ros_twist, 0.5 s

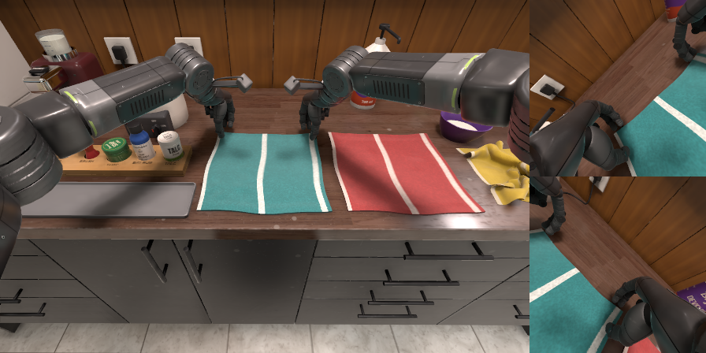R 700 -122 946, 0 0 -100, 98 18 0, 36, tips 15 21 124, 24 72 126, 7 72 126, -10 40 66, -21 40 59. L 703 108 950, 0 1 -100, -98 19 0, 36, tips 15 -21 124, 24 -72 125, 6 -73 125, -10 -40 66, -21 -39 60. Base. Head 0 39. Camera 126 0 1331, 72 0 -70, 0 -100 0

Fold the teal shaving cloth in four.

right_twist: {linear: {x: 0.000, y: 0.000, z: -0.018}, angular: {x: 0.00, y: 0.00, z: 0.00}}
right_gripper: {position: 0.036}
right_thumb: {thumb_x: 0.000, thumb_y: 0.000, thumb_z: 0.000}
right_index: {index_x: 0.000, index_y: 0.000, index_z: 0.000}
right_middle: {middle_x: 0.000, middle_y: 0.000, middle_z: 0.000}
right_ring: {ring_x: 0.000, ring_y: 0.000, ring_z: 0.000}
right_little: {little_x: 0.000, little_y: 0.000, little_z: 0.000}
left_twist: {linear: {x: -0.002, y: 0.000, z: -0.023}, angular: {x: 0.00, y: 0.00, z: 0.00}}
left_gripper: {position: 0.037}
left_thumb: {thumb_x: 0.000, thumb_y: 0.000, thumb_z: 0.000}
left_index: {index_x: 0.000, index_y: 0.000, index_z: 0.000}
left_middle: {middle_x: 0.000, middle_y: 0.000, middle_z: 0.000}
left_ring: {ring_x: 0.000, ring_y: 0.000, ring_z: 0.000}
left_little: {little_x: 0.000, little_y: 0.000, little_z: 0.000}
cmd_vel: {linear: {x: 0.000, y: 0.000}, angular: {z: 0.000}}
head: {pan: 0.00, tilt: 0.00}
